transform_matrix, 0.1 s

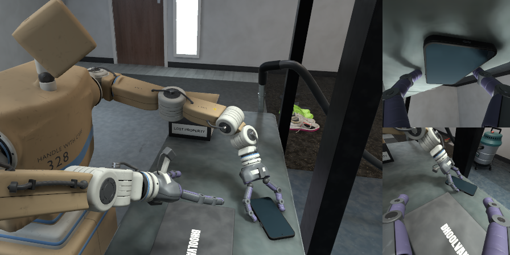R 496 -72 279, 56 70 -45, 79 -61 2, 126, tips 0 -74 146, 0 74 147. L 697 65 113, 38 -53 -76, 81 58 0, 89, tips 0 55 146, 0 -51 146. Camera 574 -642 719, -15 89 -44, 99 17 2
right matrix: 0.257 0.791 0.556 0.496 0.365 -0.612 0.702 -0.072 0.895 0.023 -0.446 0.279; gripper: 0.126; thumb: 0.000 -0.074 0.146; index: 0.000 0.074 0.147
left matrix: -0.444 0.812 0.379 0.697 0.613 0.584 -0.533 0.065 -0.654 -0.005 -0.757 0.113; gripper: 0.089; thumb: 0.000 0.055 0.146; index: 0.000 -0.051 0.146

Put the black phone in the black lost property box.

right matrix: 0.257 0.791 0.555 0.496 0.365 -0.611 0.702 -0.073 0.895 0.023 -0.446 0.279
left matrix: -0.442 0.813 0.378 0.695 0.620 0.582 -0.526 0.065 -0.648 0.002 -0.762 0.109; gripper: 0.097; thumb: 0.000 0.054 0.146; index: 0.000 -0.060 0.146
